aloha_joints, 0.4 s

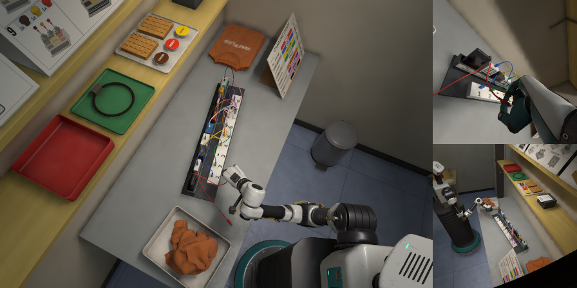R joints 1 15 121 -28 -91 26, 389 -403 177, -4 -38 -93, 80 -57 20, 0, tips 18 36 107, 19 54 107, 7 45 63, -10 43 56, -22 42 51. Torso joints 420. Base. Camera 437 31 1352, 2 -45 -89, -100 -9 2
[0.025, 0.255, 2.118, -0.485, -1.596, 0.454, 0.00, 0.018, 0.036, 0.107, 0.019, 0.054, 0.107, 0.007, 0.045, 0.063, -0.010, 0.043, 0.056, -0.022, 0.042, 0.051, 0.420, 0.000, 0.000, 0.000]

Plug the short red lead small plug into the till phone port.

[-0.224, 0.504, 2.220, -0.192, -1.584, 0.549, 0.00, 0.018, 0.040, 0.105, 0.019, 0.051, 0.105, 0.007, 0.045, 0.064, -0.010, 0.043, 0.057, -0.021, 0.041, 0.053, 0.420, 0.000, 0.000, 0.000]
